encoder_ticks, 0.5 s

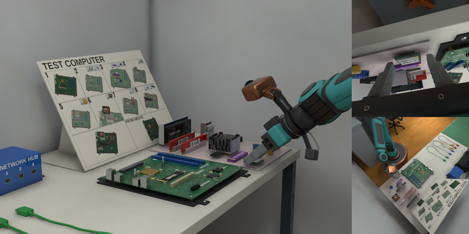R joints 9 -5 122 51 36 -74, 698 -1 21, 63 36 -69, -50 87 0, 56. Camera -272 720 388, 87 -45 -22, -46 -89 -1
2153,1988,3434,2629,2455,1202,56

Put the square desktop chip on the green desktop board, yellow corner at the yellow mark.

2153,1988,3432,2627,2457,1206,7
